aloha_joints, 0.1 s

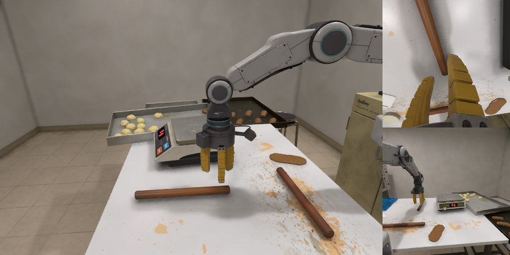R joints 4 75 46 60 -5, 635 -43 68, -1 0 -100, 1 -100 0, 56. Torso joints 529. Camera 736 529 436, -4 -93 -36, -100 6 -3
[0.075, 1.312, 0.800, 1.041, -0.081, 0.56, 0.529]

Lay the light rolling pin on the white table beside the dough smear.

[0.073, 1.334, 0.748, 1.059, -0.077, 0.55, 0.529]
